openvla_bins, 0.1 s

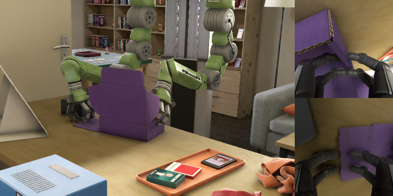R -285 107 1724, 20 97 11, 86 -12 -50, 24, tips 18 -20 130, 18 20 130, -18 20 131, -18 -20 130. L 17 104 1541, -29 90 -32, 68 -4 -73, 9, tips 19 14 132, 18 -10 125, -18 2 127, -18 13 127. Base. Camera 1283, 2 -97 -24

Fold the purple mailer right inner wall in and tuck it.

130 129 127 128 128 128 49 128 128 128 128 128 128 128 128 128 128 128 128 128 128 128 128 128 128 0 128 128 128 128 128 128 128 128 128 128 128 128 128 128 128
